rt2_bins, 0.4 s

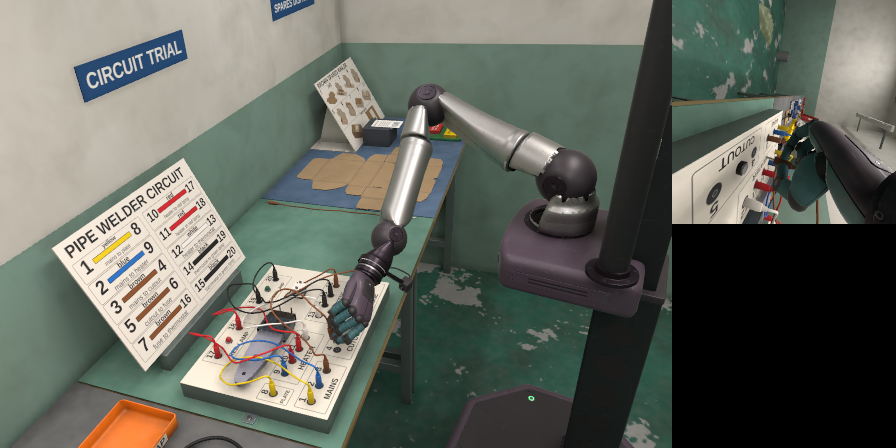R 405 406 865, 60 55 -58, -65 76 4, 0, tips 18 35 107, 20 55 108, 6 45 63, -10 43 56, -22 41 51. Base. Camera -59 1083 1591, 46 -73 -50, -86 -50 -7

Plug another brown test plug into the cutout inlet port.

0 128 128 123 125 128 130 255 128 128 128 128 128 128 128 128 128 128 128 128 128 128 128 128 128 128
